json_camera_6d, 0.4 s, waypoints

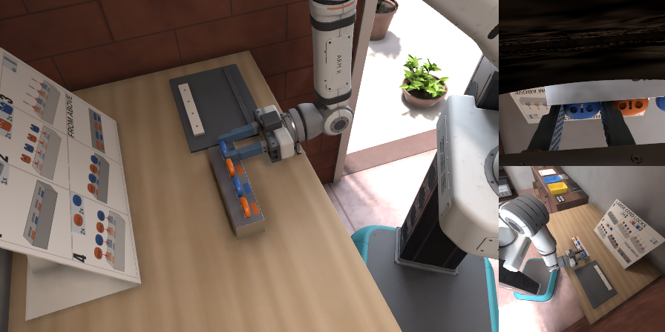R -43 -36 808, -95 31 -8, 30 73 -61, 37. Base. Camera 664, -5 -63 -78
{"arm": {"position": [-0.043, -0.036, 0.808], "rotation": [0.132, 0.603, 0.787, 0.297, 0.733, -0.611], "gripper": 0.037}, "base": [0.000, 0.000, 0.000]}

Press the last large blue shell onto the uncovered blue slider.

{"arm": {"position": [-0.044, -0.038, 0.807], "rotation": [0.132, 0.602, 0.787, 0.297, 0.734, -0.611], "gripper": 0.052}, "base": [0.000, 0.000, 0.000]}
